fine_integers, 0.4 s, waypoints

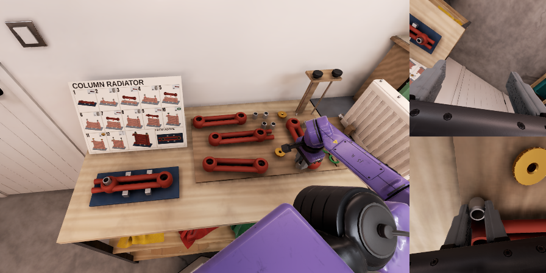R 229 -570 41, -4 -14 -99, 96 -29 0, 24. L 469 372 460, 0 0 -100, 0 100 0, 94. Base. Head -33 52. Camera 113 -41 694, 52 -34 -78, -54 -84 0
22902,-56985,4087,24529,18164,-1741,2365,46864,37209,46029,-2,31416,1,9400,0,0,0,-5745,9021

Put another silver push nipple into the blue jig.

25837,-54293,9902,24520,18148,-1727,1301,46876,37203,46029,-1,31410,-2,9400,11,1,3,-5720,9015
